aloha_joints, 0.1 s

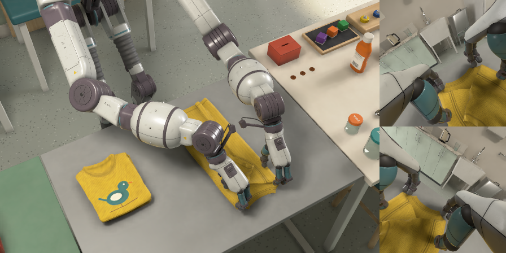R joints 89 11 -54 57 32 -64 35, 987 -3 43, -2 5 -100, 100 7 -2, 58, tips 21 19 153, 30 97 155, 6 98 154. L joints 78 13 -25 62 23 -70 13, 985 160 37, -3 -5 -100, -100 7 2, 58, tips 22 -19 153, 29 -97 154, 6 -98 155. Torso joints 419. Base. Camera 1600 -558 1432, -53 33 -78, 53 85 -1
[1.361, 0.221, -0.436, 1.087, 0.400, -1.214, 0.229, 0.49, 0.022, -0.019, 0.153, 0.029, -0.097, 0.154, 0.006, -0.098, 0.155, 1.552, 0.187, -0.938, 1.002, 0.562, -1.119, 0.604, 0.49, 0.021, 0.019, 0.153, 0.030, 0.097, 0.155, 0.006, 0.098, 0.154, 0.419, 0.000, 0.000, 0.000]

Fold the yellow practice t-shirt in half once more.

[1.355, 0.219, -0.438, 1.077, 0.396, -1.196, 0.227, 0.49, 0.022, -0.019, 0.153, 0.029, -0.097, 0.154, 0.006, -0.097, 0.155, 1.543, 0.183, -0.939, 0.992, 0.554, -1.103, 0.604, 0.49, 0.021, 0.019, 0.153, 0.030, 0.097, 0.155, 0.006, 0.097, 0.154, 0.419, 0.000, 0.000, 0.000]
